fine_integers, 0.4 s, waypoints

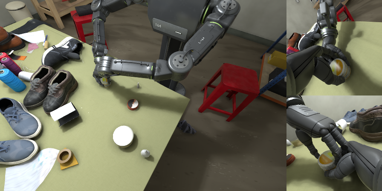R 457 -200 18, 17 81 -56, 98 -21 0, 27, tips 13 10 105, 13 62 105, 5 38 52, -8 36 47, -19 35 43. L 454 -195 46, 0 -1 -100, 27 96 -1, 50, tips 14 -7 104, 22 -69 105, 3 -69 106, -8 -36 47, -18 -35 43. Camera 774 231 624, -49 -27 -83, -53 85 4
45671,-20007,1830,-18265,-14788,-9665,2718,1346,1007,10473,1292,6209,10543,499,3762,5243,-830,3618,4714,-1861,3549,4252,45407,-19494,4568,4229,31111,-86,4968,1369,-672,10440,2231,-6891,10544,328,-6909,10552,-837,-3592,4714,-1828,-3508,4263

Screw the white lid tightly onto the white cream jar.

45644,-19998,1827,-18234,-14811,-9638,1228,1593,4795,9272,1781,2706,9108,501,3761,5251,-844,3547,4686,-1819,3505,4292,45375,-19458,4547,4268,31109,-68,6995,1245,124,10443,2087,-7895,10546,558,-8542,10441,-836,-3342,5123,-1737,-3306,4752
